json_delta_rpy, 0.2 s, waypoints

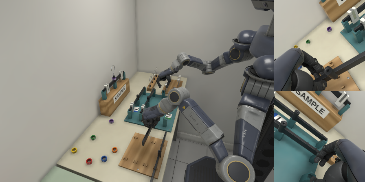R 507 -165 123, 0 0 -100, 100 1 0, 30, tips 15 24 124, 24 69 125, 7 69 125, -10 40 66, -21 39 60. L 470 260 137, 1 0 -100, -100 0 -1, 4, tips 15 -37 124, 24 -56 126, 6 -56 125, -10 -41 57, -21 -40 52. Base. Camera 309 826 698, 32 -79 -52, -93 -36 -3

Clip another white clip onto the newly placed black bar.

{"right": {"position": {"x": -14.0, "y": -48.1, "z": -1.3}, "rotation": {"roll": -0.1, "pitch": 0.3, "yaw": 0.0}, "grip": 0.30, "thumb": {"thumb_x": 0.2, "thumb_y": 0.8, "thumb_z": 0.0}, "index": {"index_x": 0.0, "index_y": 0.1, "index_z": 0.0}, "middle": {"middle_x": 0.0, "middle_y": 0.2, "middle_z": 0.1}, "ring": {"ring_x": -0.2, "ring_y": 0.2, "ring_z": -0.5}, "little": {"little_x": 0.0, "little_y": 0.4, "little_z": -0.5}}, "left": {"position": {"x": 6.4, "y": -51.2, "z": -1.5}, "rotation": {"roll": -0.4, "pitch": 0.3, "yaw": 0.0}, "grip": 0.00, "thumb": {"thumb_x": 1.5, "thumb_y": -13.7, "thumb_z": -4.8}, "index": {"index_x": -1.7, "index_y": 8.5, "index_z": -3.1}, "middle": {"middle_x": -0.4, "middle_y": 5.8, "middle_z": -2.8}, "ring": {"ring_x": 0.0, "ring_y": -0.5, "ring_z": -0.5}, "little": {"little_x": 0.2, "little_y": -0.4, "little_z": -0.4}}}
